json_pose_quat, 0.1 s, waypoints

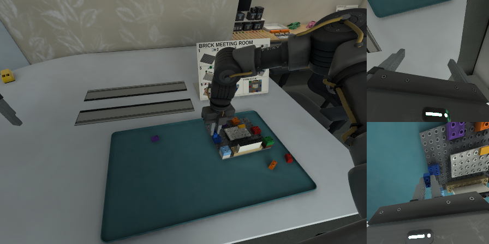R 543 -258 79, -1 0 -100, -1 -100 0, 14. L 450 319 307, 0 0 -100, -90 43 0, 110. Base. Camera 129 -22 581, 69 -18 -70, -25 -97 0
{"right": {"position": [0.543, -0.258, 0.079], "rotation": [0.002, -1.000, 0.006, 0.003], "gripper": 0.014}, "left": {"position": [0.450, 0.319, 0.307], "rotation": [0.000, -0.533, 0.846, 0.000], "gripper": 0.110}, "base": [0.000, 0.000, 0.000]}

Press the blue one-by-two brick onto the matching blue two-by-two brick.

{"right": {"position": [0.547, -0.270, 0.061], "rotation": [0.001, -1.000, 0.002, 0.002], "gripper": 0.000}, "left": {"position": [0.450, 0.320, 0.307], "rotation": [0.000, -0.531, 0.847, 0.000]}}
